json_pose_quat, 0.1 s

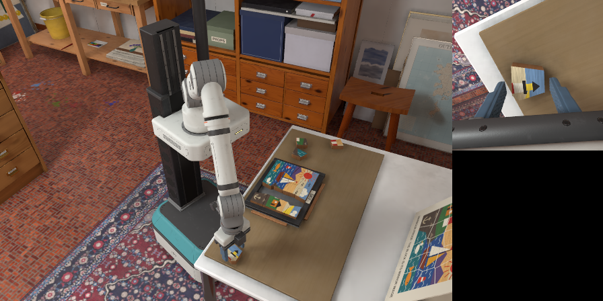R 557 -292 48, 0 0 -100, 0 100 0, 63. Base. Camera 1089 -761 1078, -58 50 -65, 68 73 -4
{"arm": {"position": [0.557, -0.292, 0.048], "rotation": [0.000, -0.002, -1.000, 0.000], "gripper": 0.063}, "base": [0.000, 0.000, 0.000]}

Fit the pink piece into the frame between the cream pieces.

{"arm": {"position": [0.557, -0.292, 0.039], "rotation": [-0.001, -0.002, -1.000, 0.000]}}
